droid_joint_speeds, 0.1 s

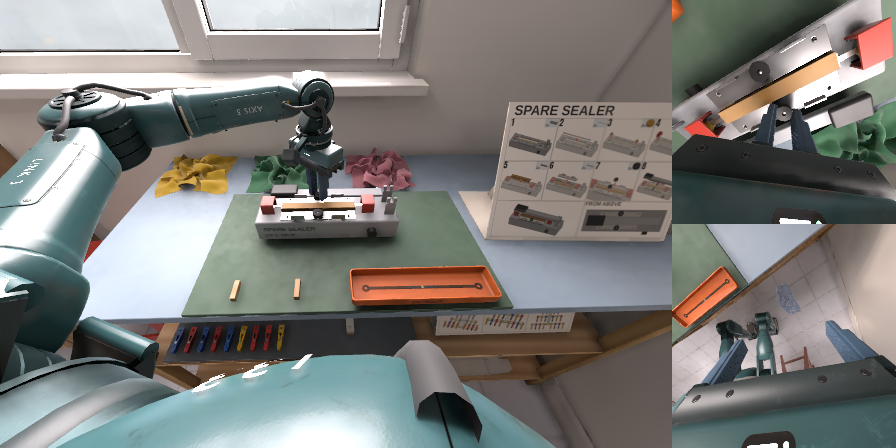R joints 143 70 -107 109 -61 115 -137, 337 -341 305, 0 1 -100, 0 -100 -1, 110. L joints 94 39 -92 87 -87 91 -153, 521 202 96, 1 0 -100, 36 93 1, 21. Torso joints 247. Base. Head 18 45. Camera 107 25 438, 67 22 -71, 31 -95 0

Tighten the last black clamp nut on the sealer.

[0.00, 0.00, 0.00, 0.00, 0.00, 0.00, 0.00, 0.00, 0.00, 0.00, 0.00, 0.00, 0.00, 0.00, 0.00, 1.00, 0.000, 0.000, 0.000, 0.00, 0.00, 0.00]
